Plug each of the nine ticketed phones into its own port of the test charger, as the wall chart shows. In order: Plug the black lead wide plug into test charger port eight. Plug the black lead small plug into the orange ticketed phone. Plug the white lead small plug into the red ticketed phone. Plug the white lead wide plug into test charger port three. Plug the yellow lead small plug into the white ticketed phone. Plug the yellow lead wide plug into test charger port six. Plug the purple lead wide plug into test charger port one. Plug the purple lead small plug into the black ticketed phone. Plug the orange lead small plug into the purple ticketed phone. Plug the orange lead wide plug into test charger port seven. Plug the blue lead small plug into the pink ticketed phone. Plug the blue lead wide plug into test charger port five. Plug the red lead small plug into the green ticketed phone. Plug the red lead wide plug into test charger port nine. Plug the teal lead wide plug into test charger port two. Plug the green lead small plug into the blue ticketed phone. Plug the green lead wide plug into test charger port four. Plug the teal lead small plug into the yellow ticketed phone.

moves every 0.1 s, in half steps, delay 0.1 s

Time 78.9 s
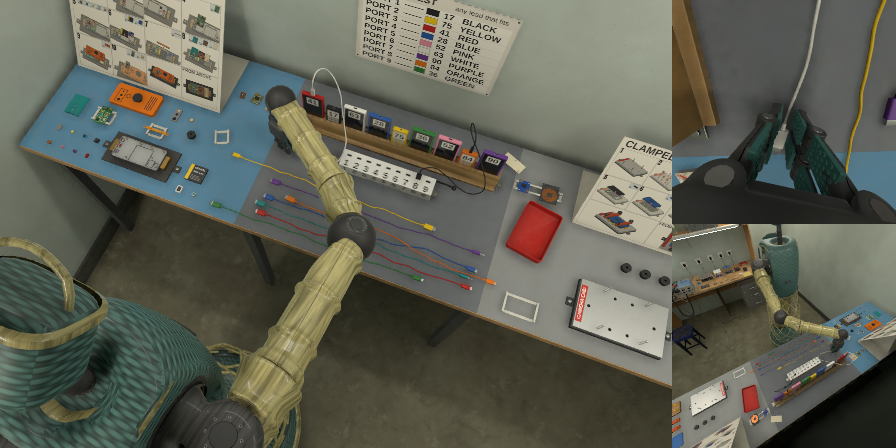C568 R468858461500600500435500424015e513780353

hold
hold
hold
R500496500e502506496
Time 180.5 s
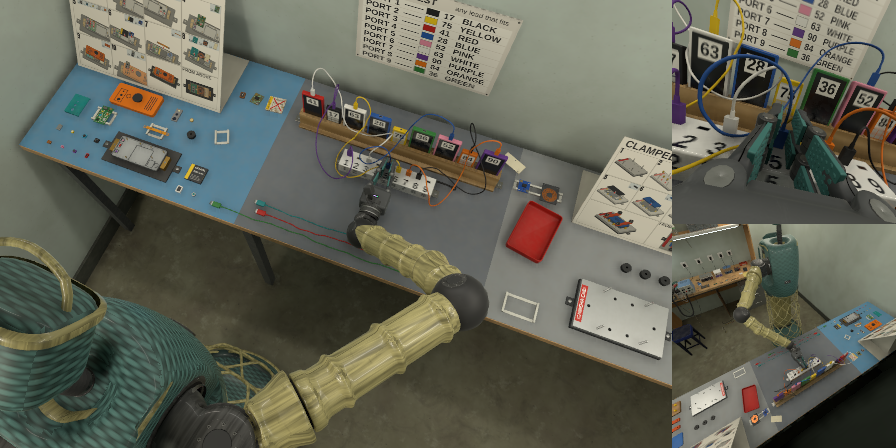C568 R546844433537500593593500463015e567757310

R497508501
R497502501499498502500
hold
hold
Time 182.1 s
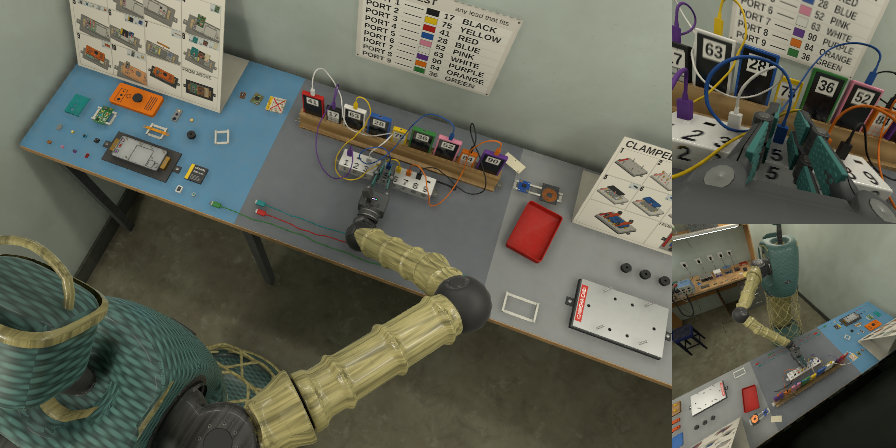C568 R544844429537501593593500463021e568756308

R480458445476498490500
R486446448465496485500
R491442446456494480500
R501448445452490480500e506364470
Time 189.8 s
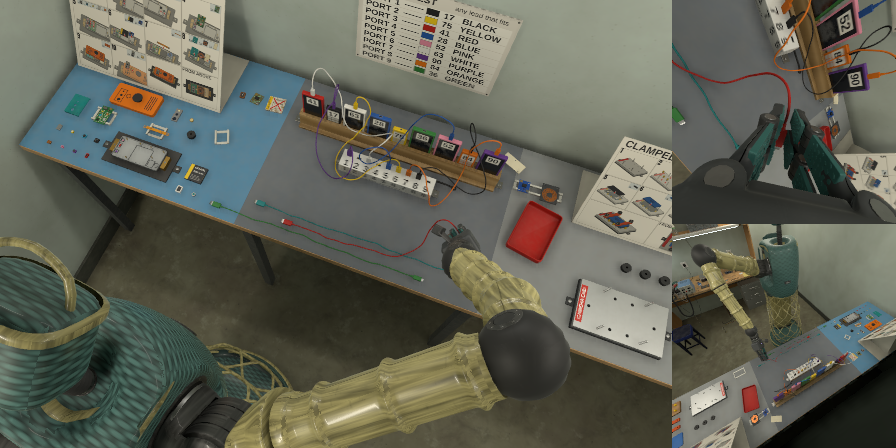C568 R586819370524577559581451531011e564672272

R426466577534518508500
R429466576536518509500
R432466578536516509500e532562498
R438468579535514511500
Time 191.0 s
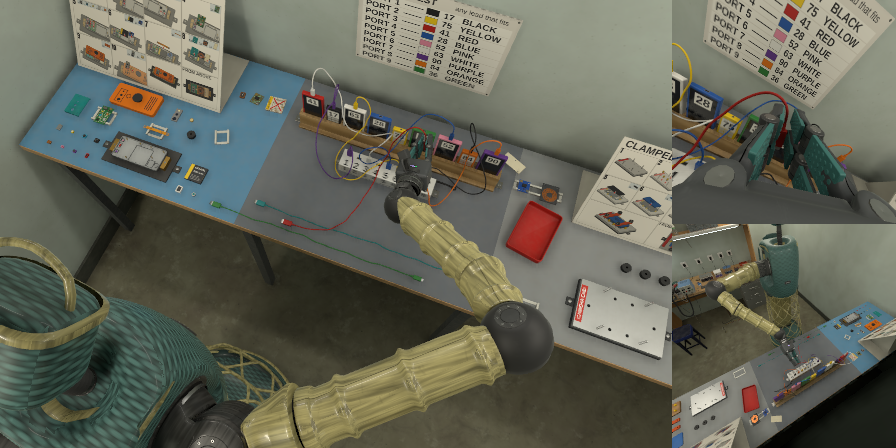C568 R565800426535527590592476471011e577712284

R513512580538504514500
R511526568534502512500
R505534547525500508500
R499536529515500505500
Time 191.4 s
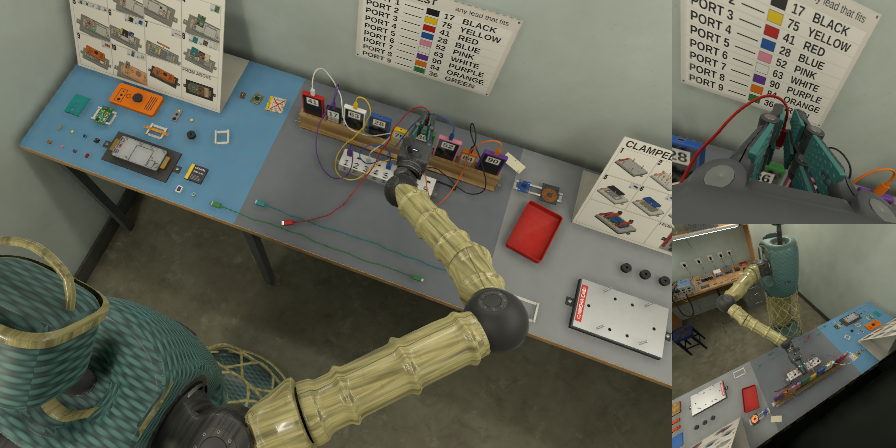C568 R569803446537504593593497463011e576732295

R498528513
R498518504
hold
R498504499
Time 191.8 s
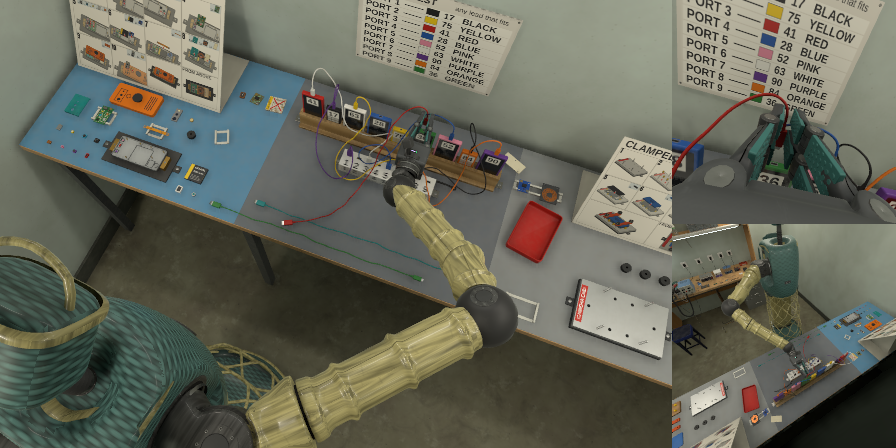C568 R569808448537500593593500463011e574740299

hold
hold
R503508499
R505518498
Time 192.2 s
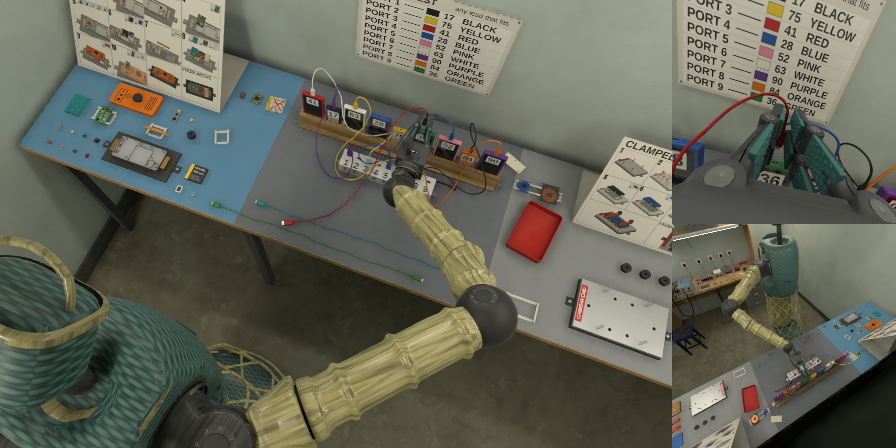C568 R569808448537501593593500463011e574740299

R505524498
R503522499
R500514500
R500508500
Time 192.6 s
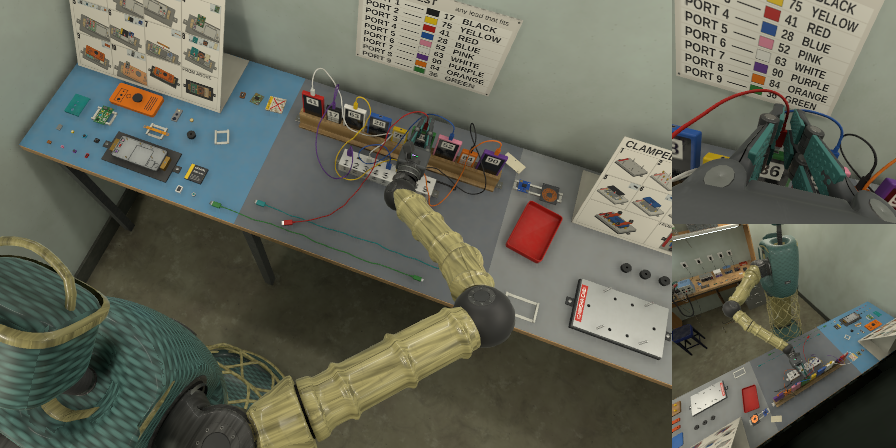C568 R570813448537501593593500463011e574743299

R500508500
R498508499
R498512499
R498516499
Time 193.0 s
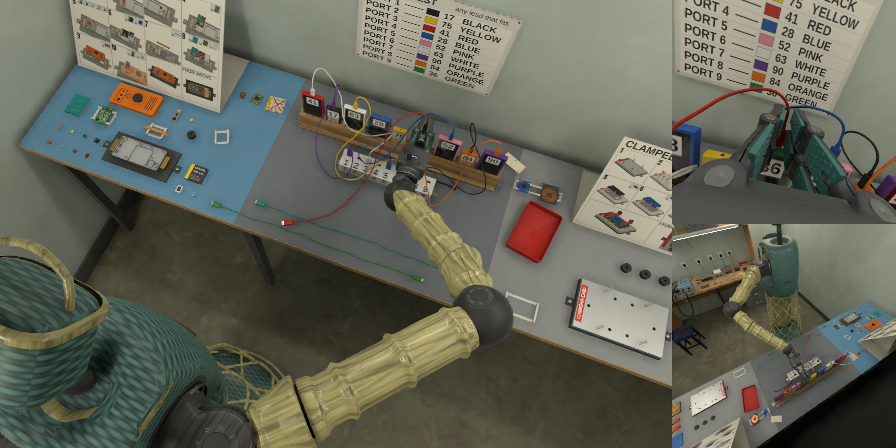C568 R570814448537500593593500463011e574745300

R497520501497500501500
R497522501495500502500
hold
hold
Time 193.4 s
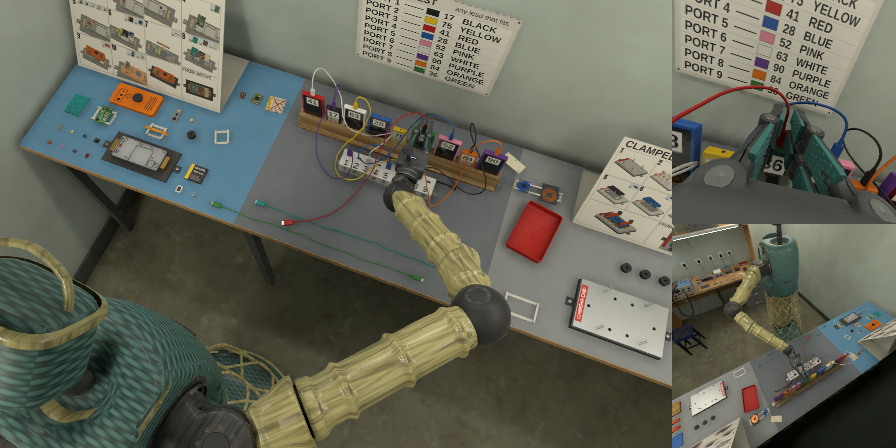C568 R570816448537500593593500463011e573746300

R498508499497500501500
R500502500500500500500
hold
hold
hold
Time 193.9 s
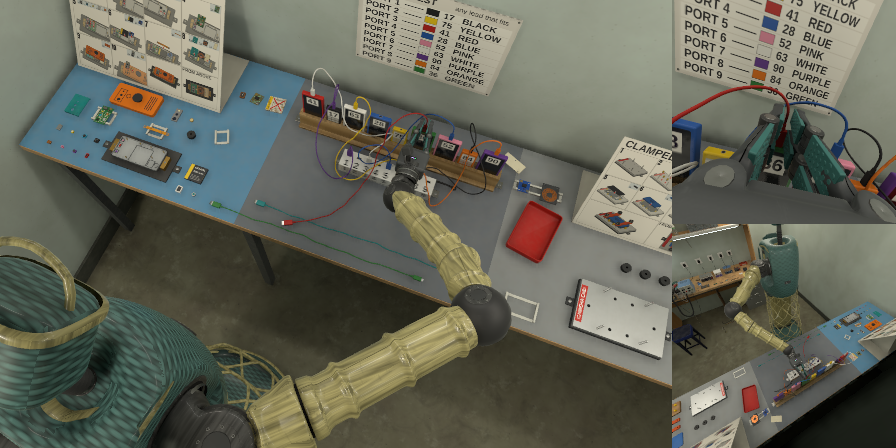C568 R570816448537500593593500463011e573746300

R500502500500500500511
hold
hold
hold
hold
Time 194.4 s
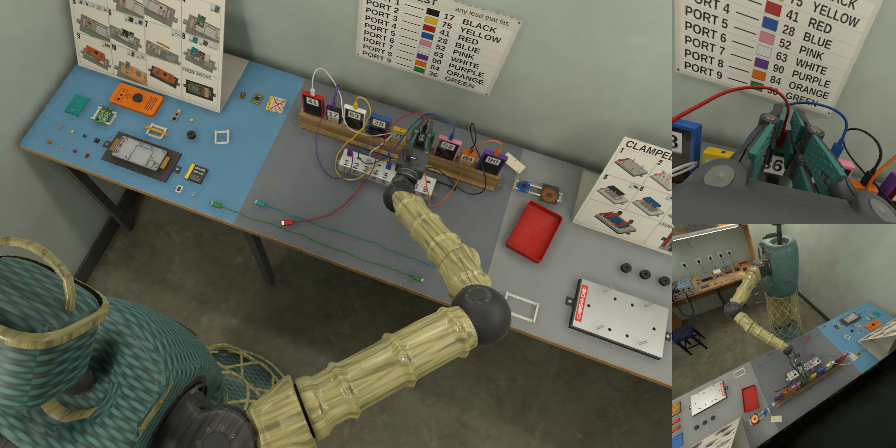C568 R570816448537499593593500463011e573746300

hold
R500498500
hold
R495498497
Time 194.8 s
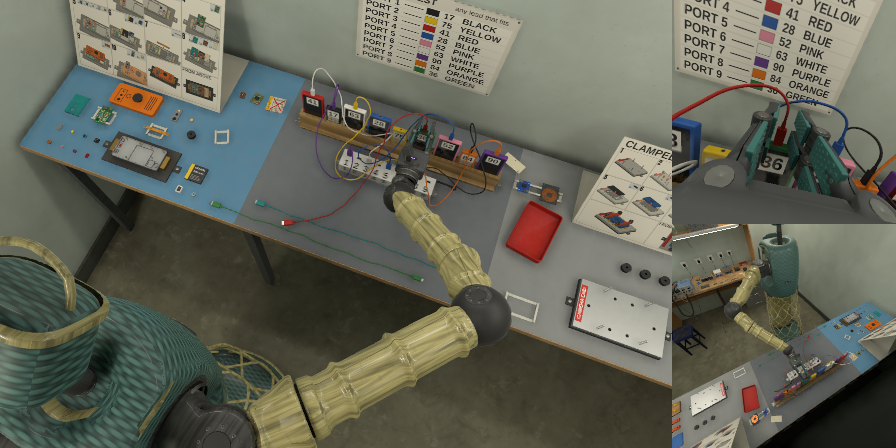C568 R570816448537500593593500463023e573746300

R493498492
R490494479
R485490463499500502500
R478488446494500508500
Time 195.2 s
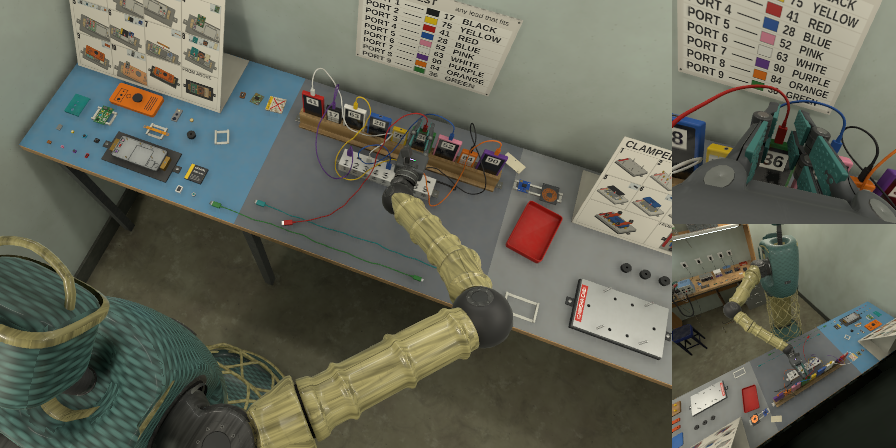C568 R569816446537500593593500463023e574745299

R467488432488500514500
R457488420483502525500
R453490411479504534500
R446494411473504540500e516436441
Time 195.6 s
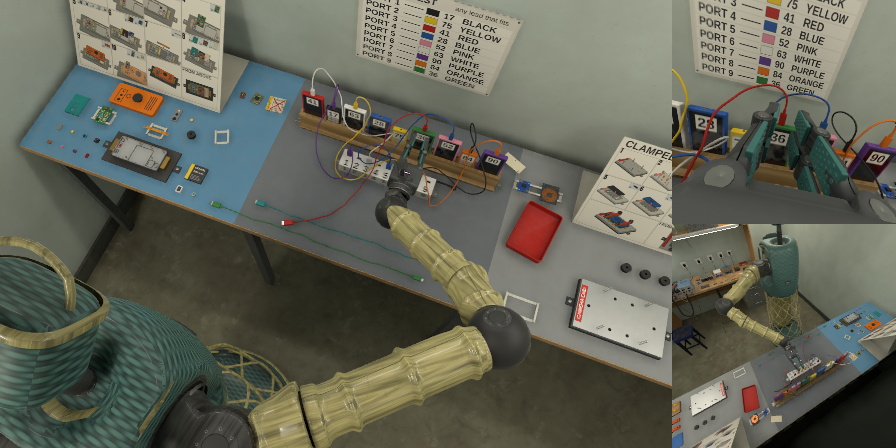C568 R562813431537512592592508462023e579739287

R440498414471506541500e510434449
R430502429471510541500e502444474
R414514448471514541500
R402514469469516540500
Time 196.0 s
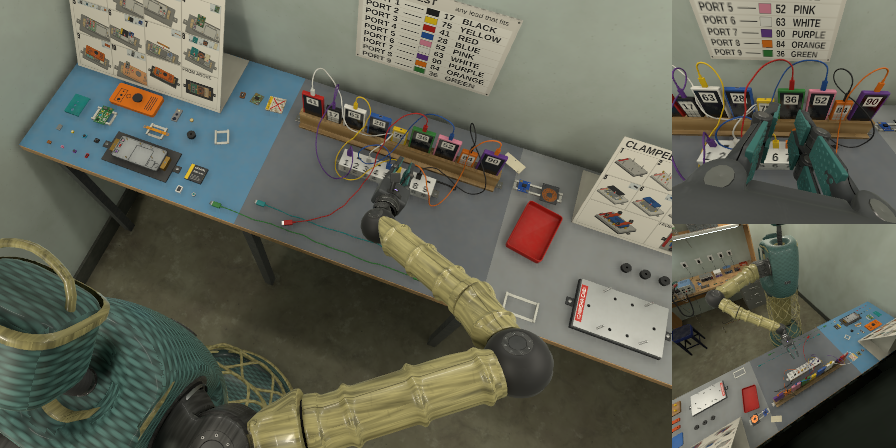C568 R549813412534541585584526453023e582727276

R389526480467516539500
R384524487468518538539
R382526486467520535500
R382526486467522535500
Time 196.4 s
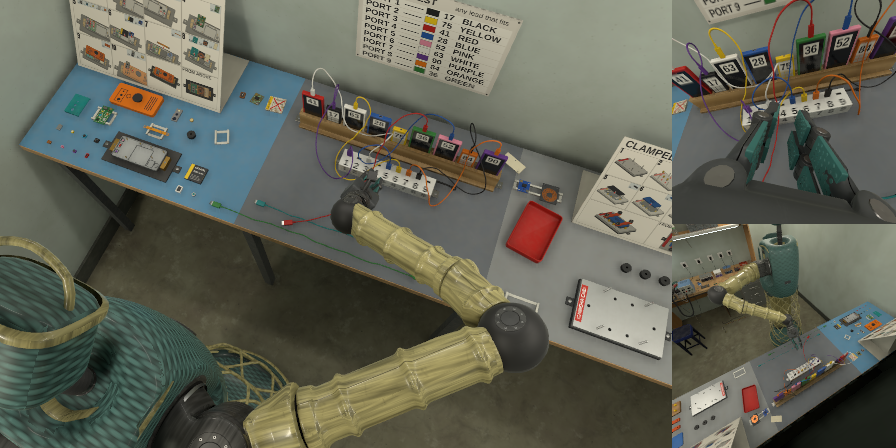C568 R526817406528568568568536436023e577718287

R381526488466522532500
R381526488464524531500
R384528487465526530500
R394538485463526529500
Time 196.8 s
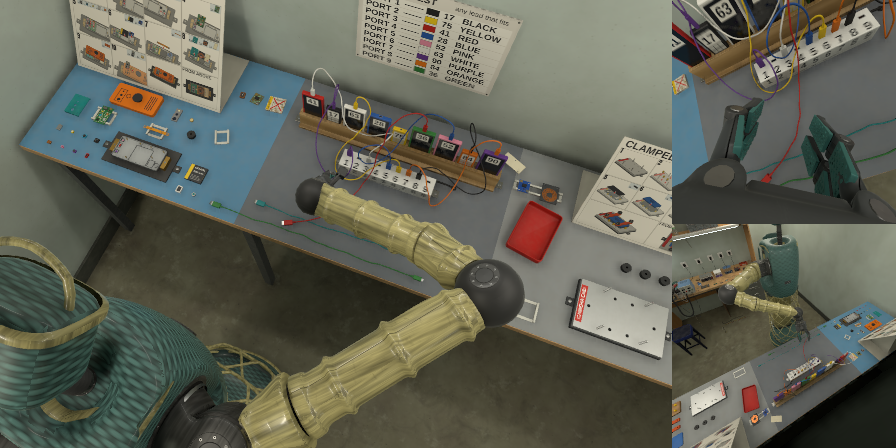C568 R501823403519588544547532417062e568716306

R407550480462526526500
R424560478464528522500
R439564479465526521500
R455556482471520517500
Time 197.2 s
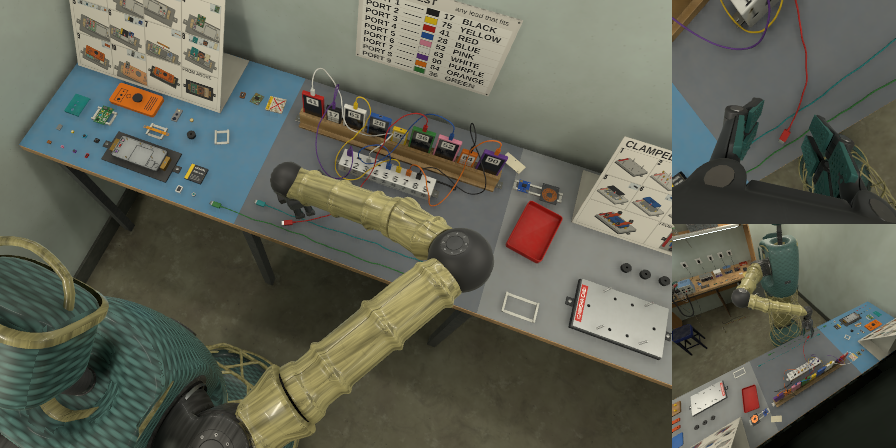C568 R481833398508598516523514404062e559722321

R472540488481514511500
R484520492491508504500
R493506496
R498500499499500502500
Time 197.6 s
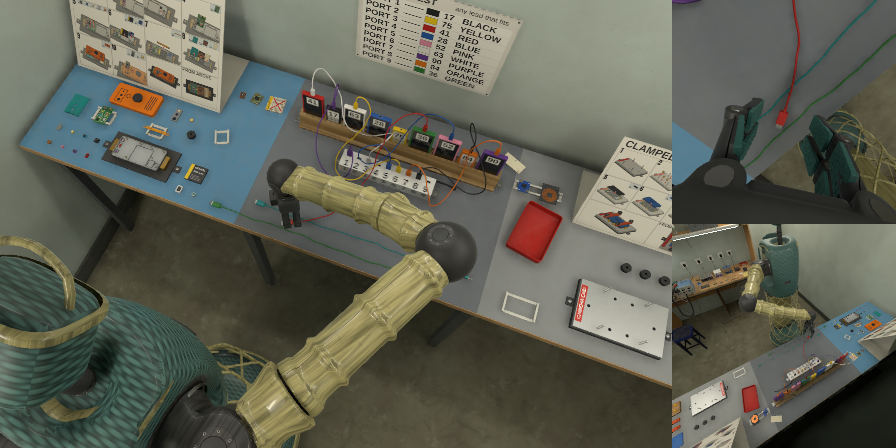C568 R474843395501600500511500401062e556730327

hold
hold
R502510501500502500460
R504520500500504500500
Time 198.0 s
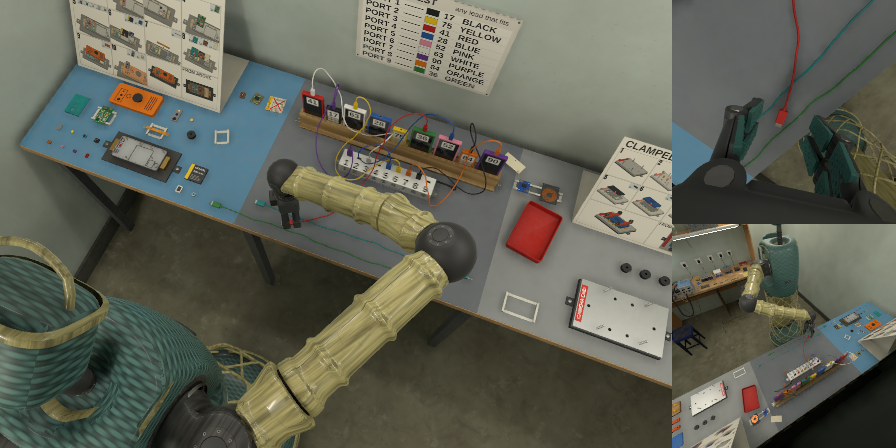C568 R474843395500600500511500401062e556730327

R505530498500506500500
R505538498500506500500
R504542500500506500500
R504540502501504498500
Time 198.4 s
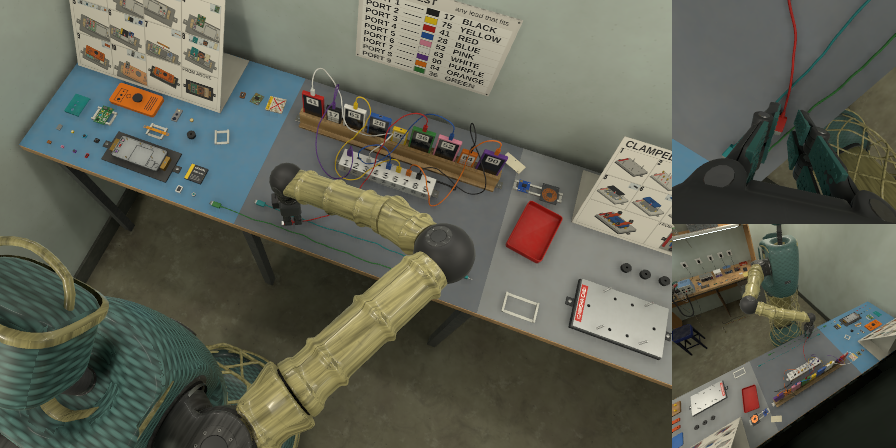C568 R475849395500600500507500400022e556734327

R500536500
R500530500500502500500
R500520500
R498512499
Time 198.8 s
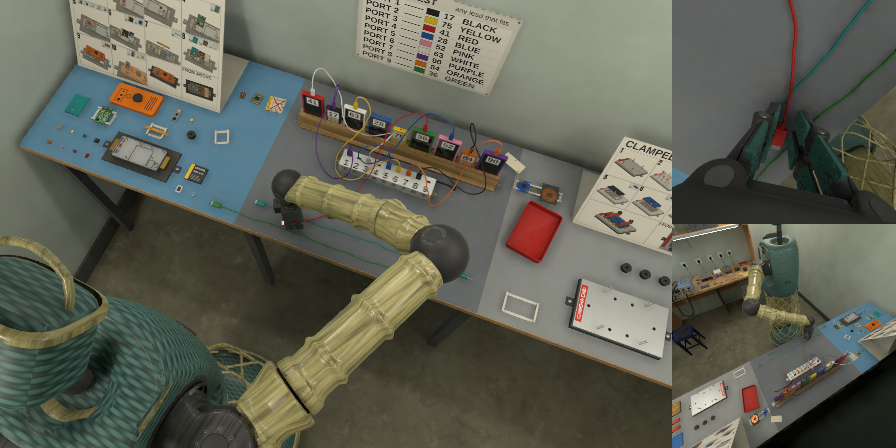C568 R475856395500600500505500400022e554739329

hold
hold
R499510497499498502478
R499508497
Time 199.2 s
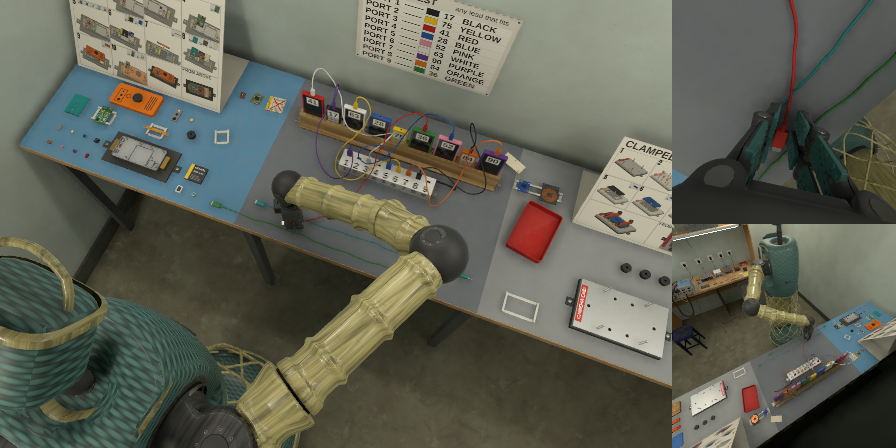C568 R475857395501600501505501400021e554739329

R499508497497500501500
hold
hold
R500502496
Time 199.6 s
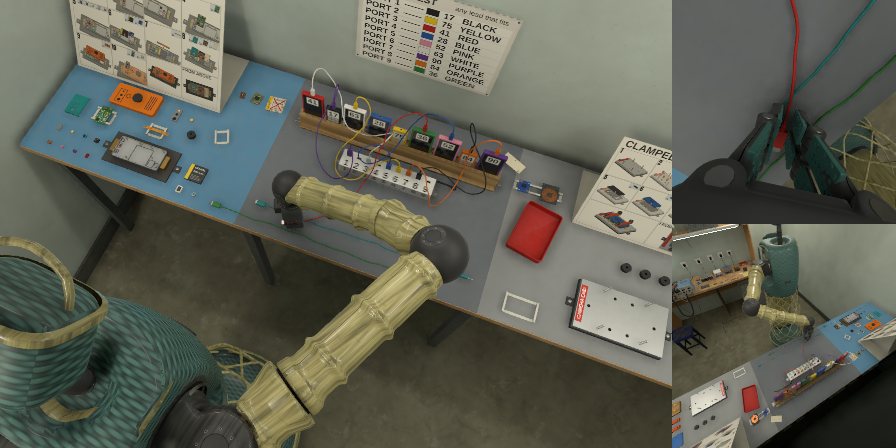C568 R475857395500600501505501400015e554739329

R500490496500500500500
R503468495504498497500
R509442496509492496500e514464480
R514422494514488494500
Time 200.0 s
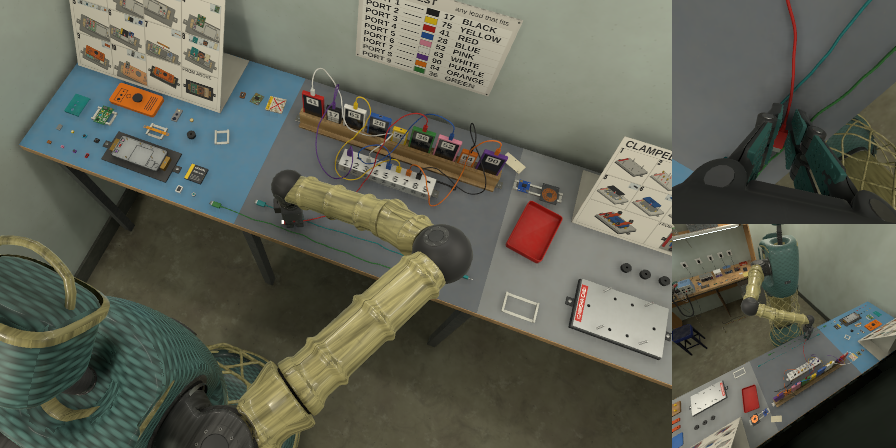C568 R476852395501600503507503400015e555736328

R521410488519484489500
R530406486522482487500
R537412480523480485500
R551424474521480484500
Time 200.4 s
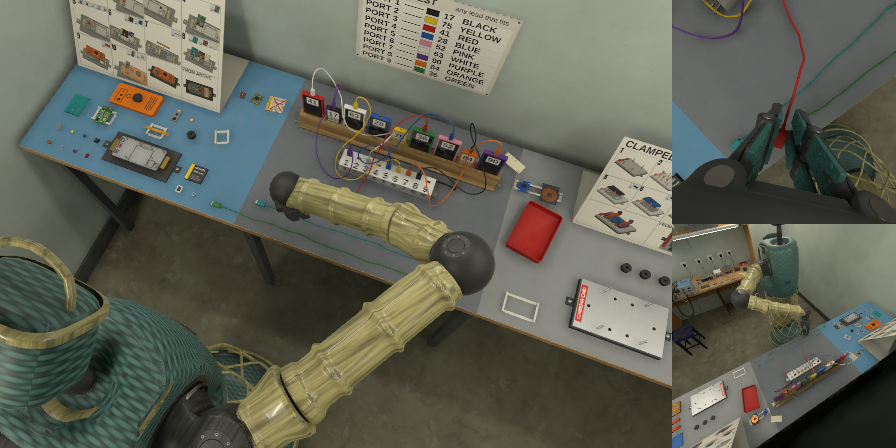C568 R481833392508598519520517404015e561722319

R563434467521482484500
R572442460522482482500
R577448453521484481500
R579450454521484481500
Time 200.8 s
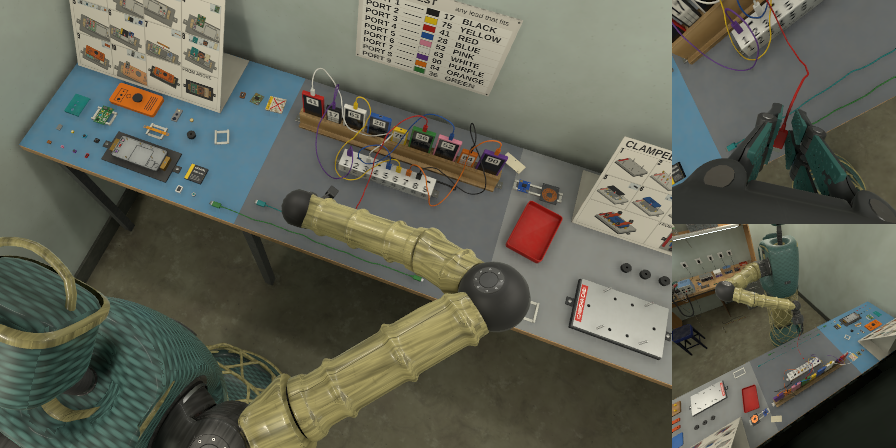C568 R496819384516591538537530412015e570711301

R582452456521484479500
R585460460520484479500
R589470466520484479500
R596482474521486477500
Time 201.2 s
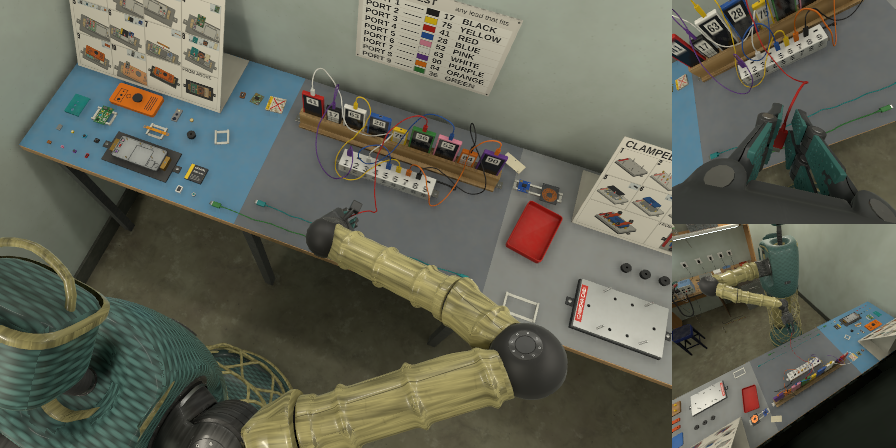C568 R515809375523581554552536423015e579708274

R602492479521486477500
R605498483521486477500
R604502485520488474500
R597506495520488474500
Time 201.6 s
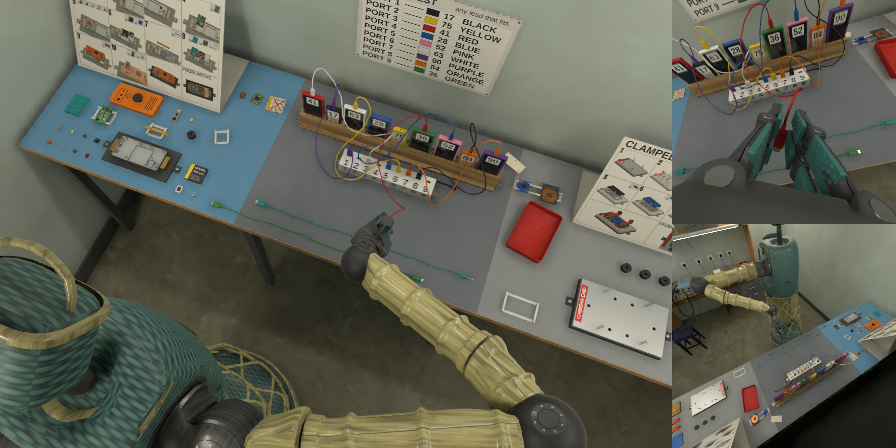C568 R537807371529567568567537435015e584714247

R587512510520488474500
R572522536520490474500
R556530563521492472500
R540536585521492472500
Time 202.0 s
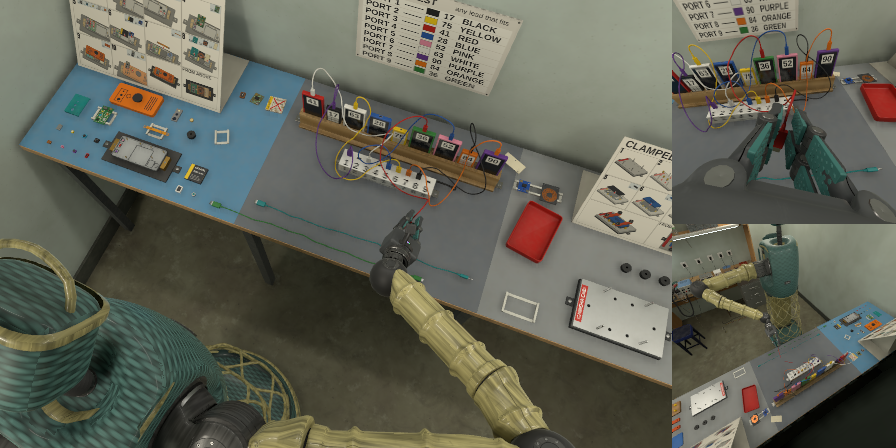C568 R555811375534550579579531447015e585724235

R531540596519492471500
R527542598519492471500
R527542598521494472500
R530542597521494472500
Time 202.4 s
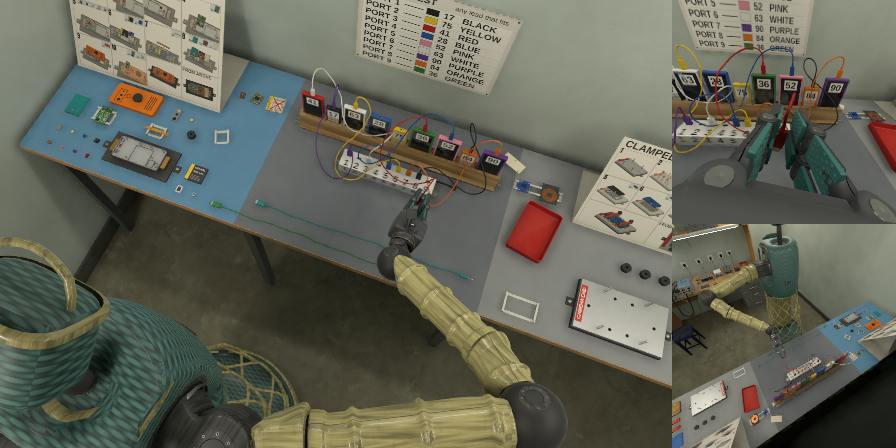C568 R563819396538530587587520455015e586733254

R532542597520496470500
R532542588520496470500
R533540572518498473500
R525540548513500479500
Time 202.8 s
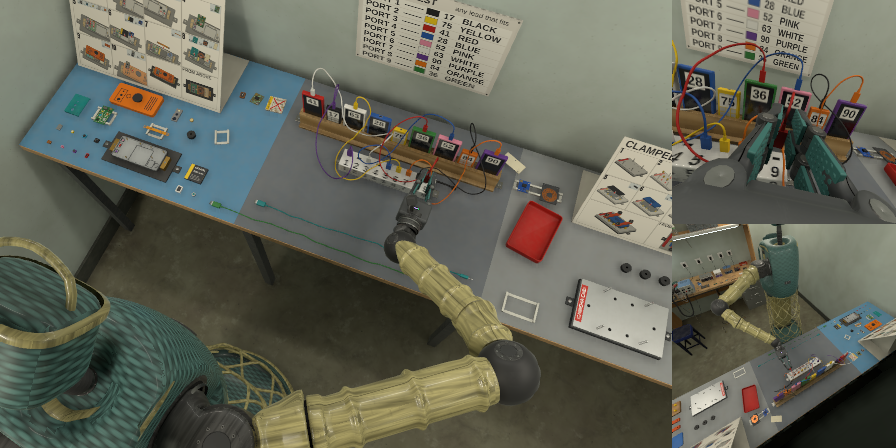C568 R570827413539511591591507460015e583746274

R514538530508500488500
R504526513504500496500
R499516506
hold
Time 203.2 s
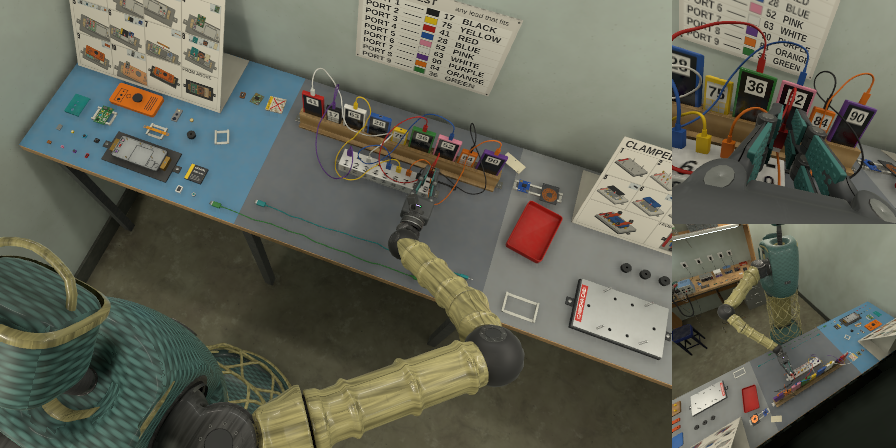C568 R575835421539500592592500461015e580755283

R497502501
hold
R500500500
hold
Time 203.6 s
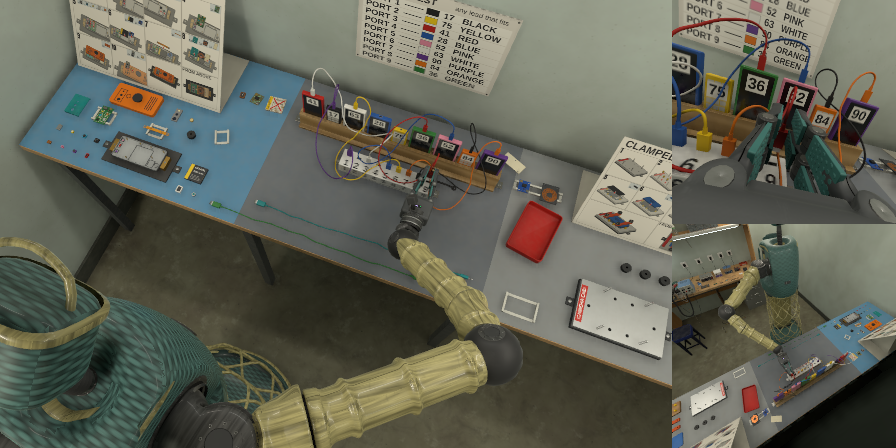C568 R575836421539500592592500461015e579755283

hold
hold
hold
hold
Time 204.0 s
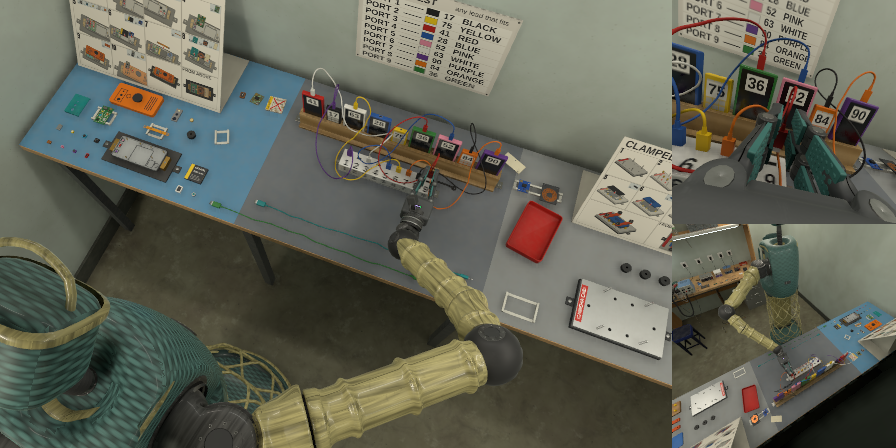C568 R575836421539500592592500461015e579755283

R498482499
R498462499
R499442502
R498430504
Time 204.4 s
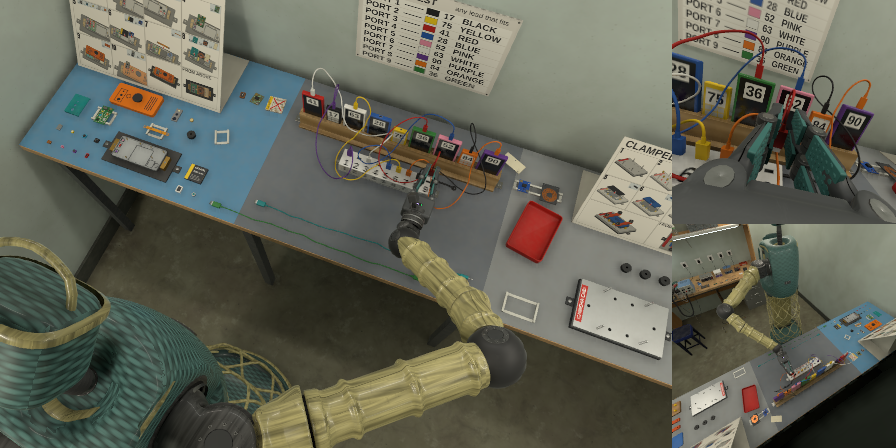C568 R575831420539500592592500461015e580753282

R499426506
R501430507
R503456508
R503488508
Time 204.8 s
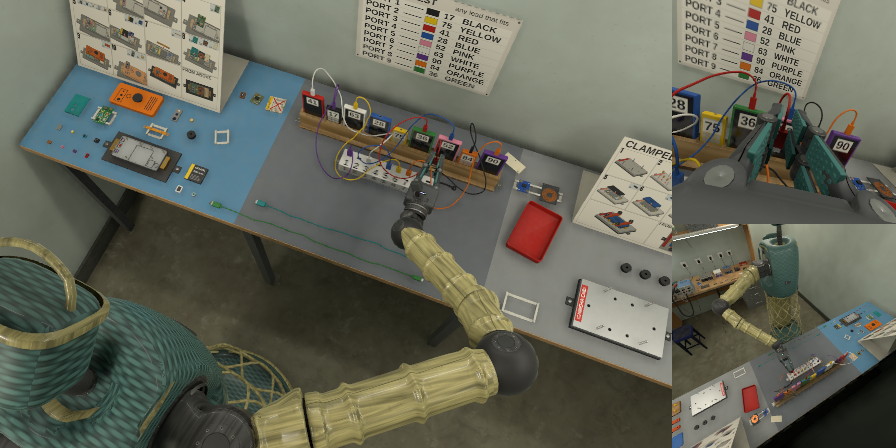C568 R575816422539500592592500461015e582744278

R502522505
R499548502
R497560496
R497558496
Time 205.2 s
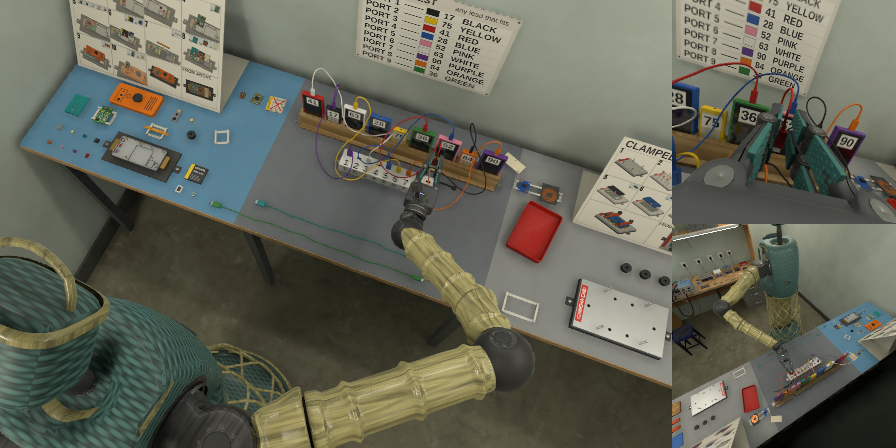C568 R575822422539500592592500461015e581746280

R496552494
R494544495
R494536495
R496524496
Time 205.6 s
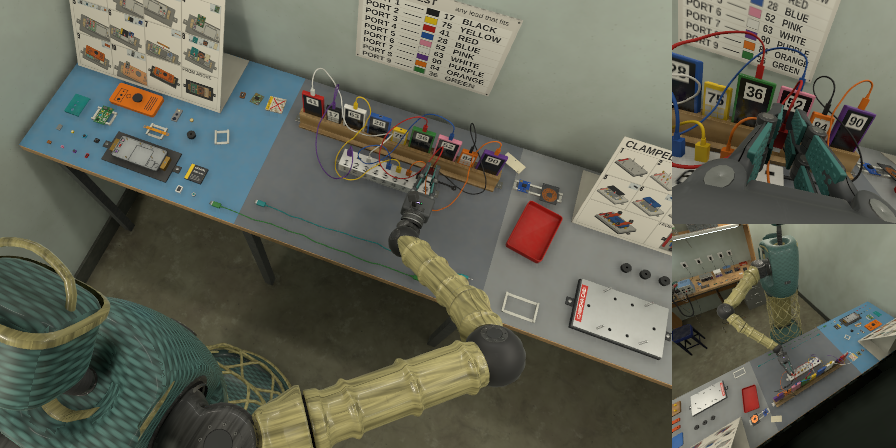C568 R575833421539500592592500461015e580753282

R497514496
R498504499
hold
hold
hold
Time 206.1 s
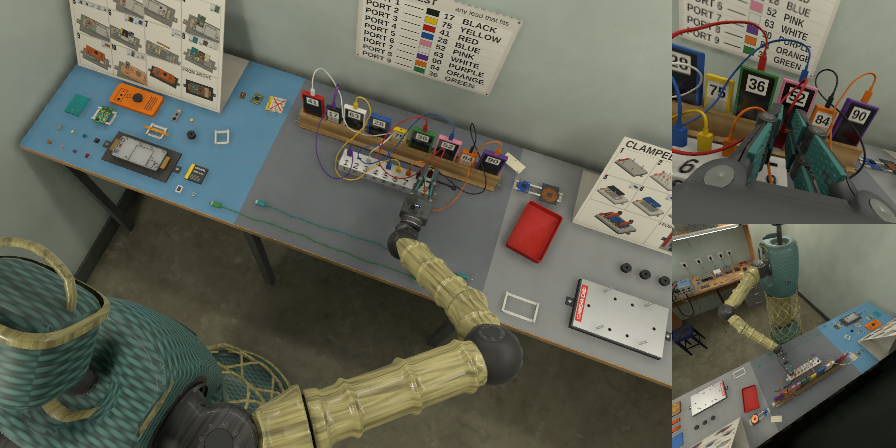C568 R574836421539500592592500461015e579755283

R501510498
R504520497
R503524499
R500522500
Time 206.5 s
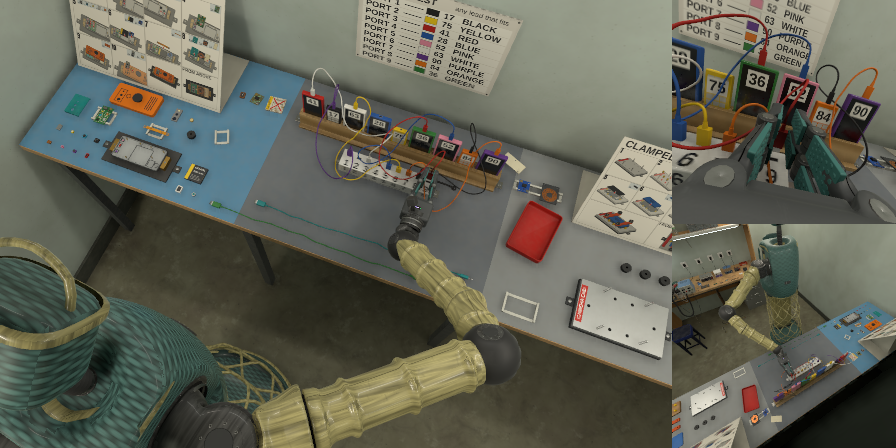C568 R575839420539500592592500461015e579757284

R501518498
R499514497
R498514499
R498518499497500501500
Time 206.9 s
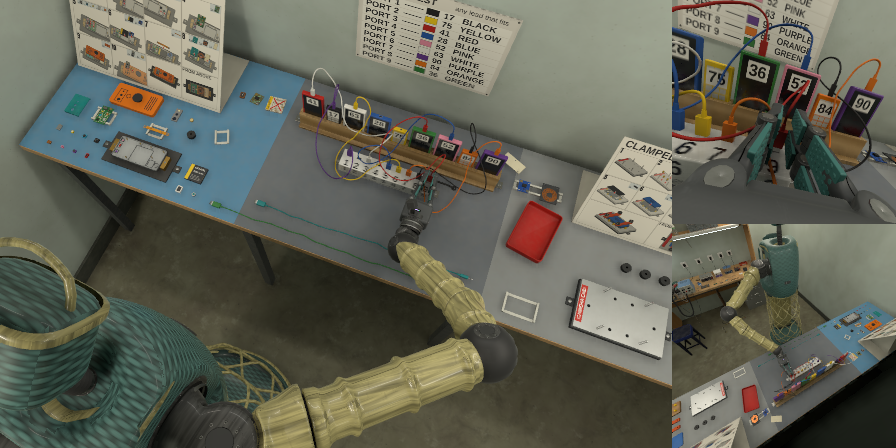C568 R575842420539499592592500461015e578759285

R500520500
R500524500495500502500
R499524502
hold
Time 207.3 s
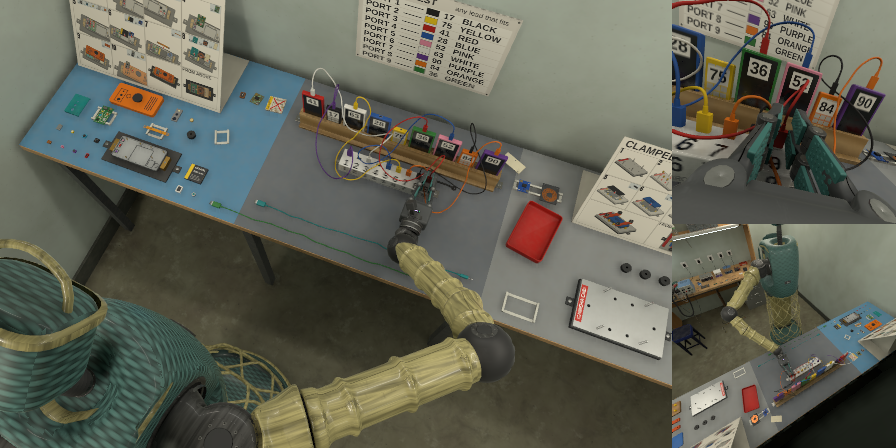C568 R575843420539499592592500461015e578760285

R500506500497500501500
R500502500500500500500
R500500500
hold
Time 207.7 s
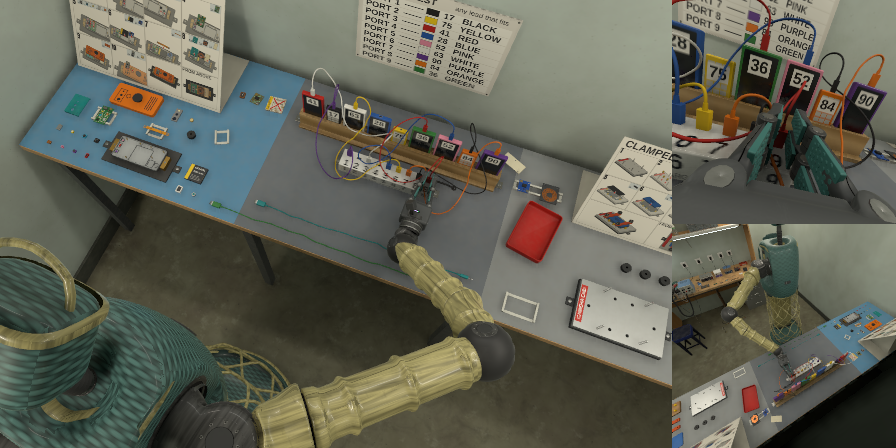C568 R575844420539500592592500461015e578760286

hold
R501500498500500500510
R501500498500500500506
hold
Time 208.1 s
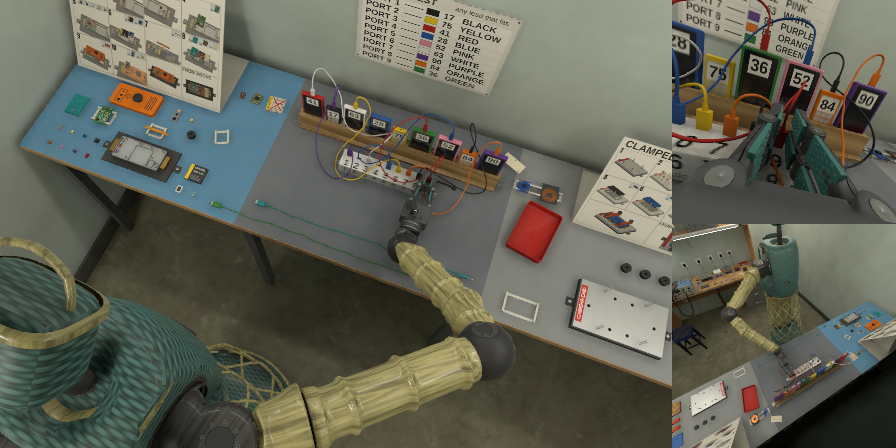C568 R575844420539500592592500461018e578760286

hold
R496500498
R495498493
R491494482
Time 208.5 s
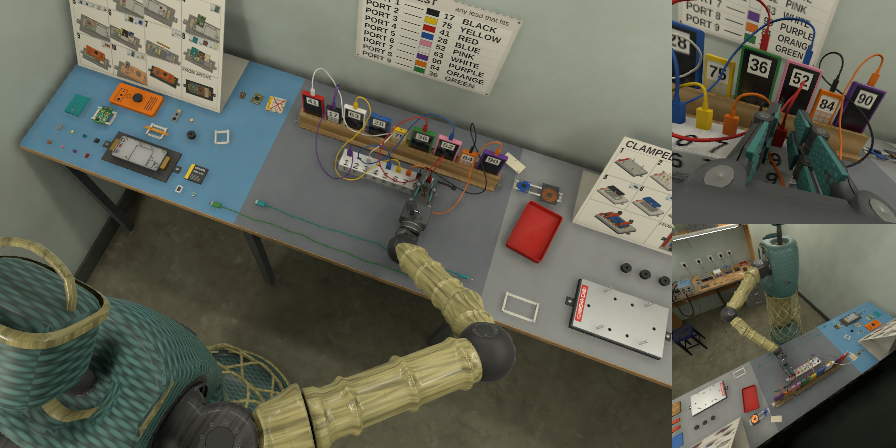C568 R575844420539500592592500461021e578760285

R485490468499500502500
R476480454496500507500
R471464445495500515500
R470450445491502527500
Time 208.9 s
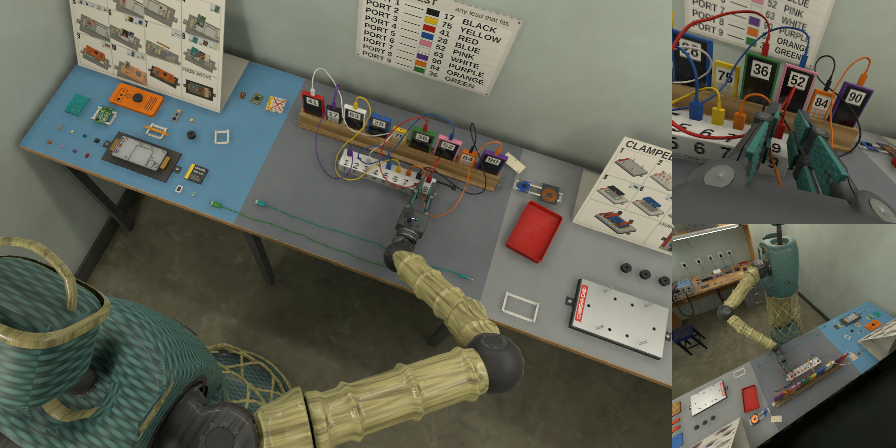C568 R571841412539503592592503461021e580758279

R468442444486504538500
R457440452483506543500
R440450463481508547500
R422470481481510547500
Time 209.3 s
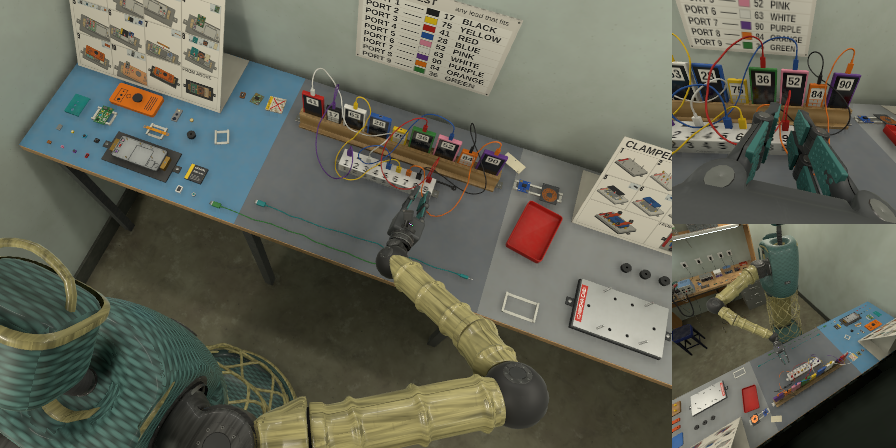C568 R563829400539525589586524455021e585746264

R403488498481512547500
R390498510482516545500
R385502516480518544500
R382506517479518543500e476476593
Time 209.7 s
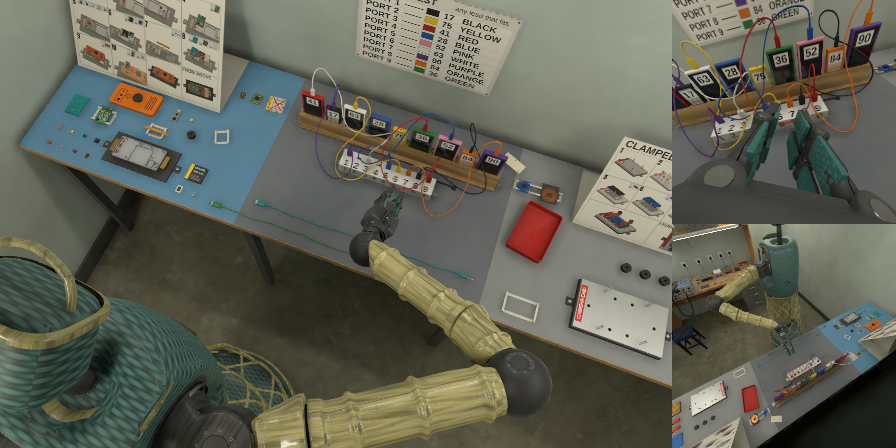C568 R545827399536546581571543444021e584738269

R381506519478522540500
R380506516478524540540
R379504518478524540540
R382506517477526538535
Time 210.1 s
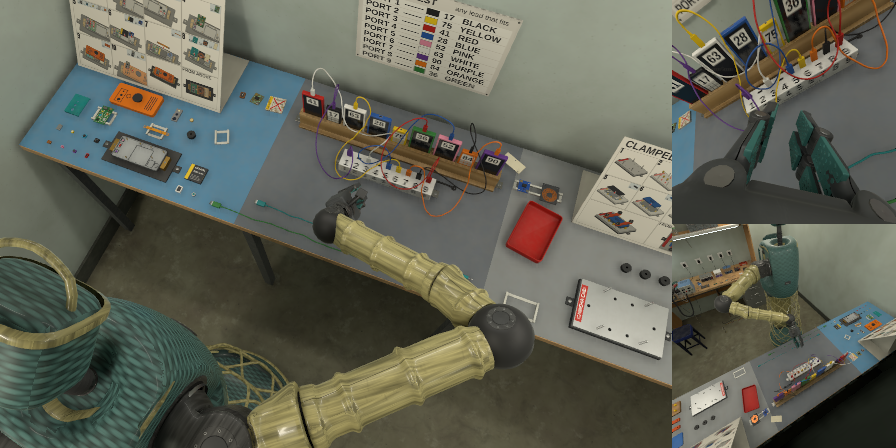C568 R516829402529571564542551425037e578735288

R382506517476528535500
R380504516475530532500
R383504515473530531500
R384506514474532530500
